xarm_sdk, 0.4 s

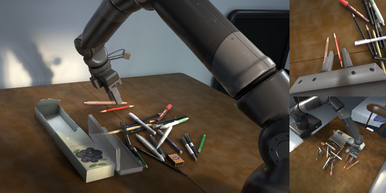R 725 -8 795, 2 -49 -87, -100 -6 1, 29. Camera -311 610 1310, 75 -54 -38, -53 -84 12
arm.set_servo_cartesian([725.1, -7.8, 795.0, 179.5, -29.5, -86.5])
arm.set_gripper_position(222)

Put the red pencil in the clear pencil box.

arm.set_servo_cartesian([726.7, -21.9, 770.7, 179.9, -29.2, -86.2])
arm.set_gripper_position(160)
